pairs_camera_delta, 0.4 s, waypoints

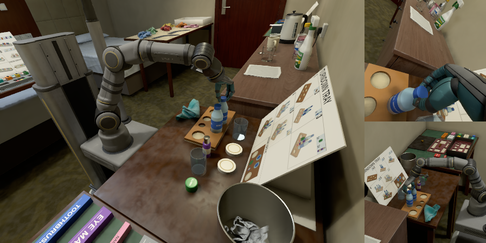R 168 -95 715, 6 81 58, 90 -30 33, 20, tips 13 22 104, 17 55 105, 4 53 105. Base. Camera 481, -7 -81 -58

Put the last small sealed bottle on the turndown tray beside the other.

position x=+0 y=-2 z=-1 rotation rx=-0.3 ry=+0.7 rz=+0.1 grip=+2 thumb thumb_x=+0 thumb_y=-1 thumb_z=+0 index index_x=+0 index_y=+2 index_z=+0 middle middle_x=+0 middle_y=+2 middle_z=+0 | base forward=+0 left=+0 turn_left=+0.0
